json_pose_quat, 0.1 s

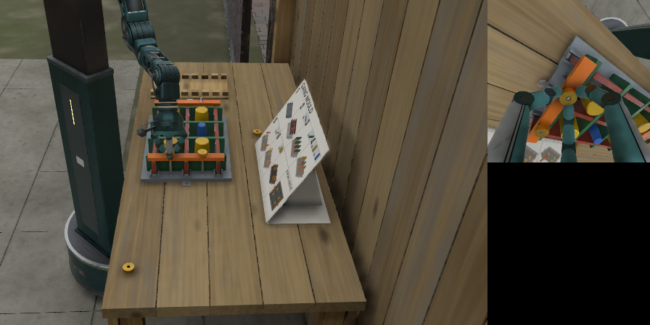R -117 -443 107, 11 13 -98, 65 74 17, 27, tips 0 -22 153, 19 11 153, -19 11 153. Base. Camera -1028 -1502 1054, 63 52 -58, 66 -75 5
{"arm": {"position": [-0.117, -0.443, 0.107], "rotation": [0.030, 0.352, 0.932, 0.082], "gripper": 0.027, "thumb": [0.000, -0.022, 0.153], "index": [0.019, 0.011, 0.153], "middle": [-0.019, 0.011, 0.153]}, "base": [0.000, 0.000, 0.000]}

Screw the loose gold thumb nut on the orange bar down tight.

{"arm": {"position": [-0.117, -0.442, 0.106], "rotation": [0.043, 0.487, 0.869, 0.077], "gripper": 0.009, "thumb": [0.000, -0.013, 0.148], "index": [0.008, 0.005, 0.146], "middle": [-0.009, 0.005, 0.146]}}
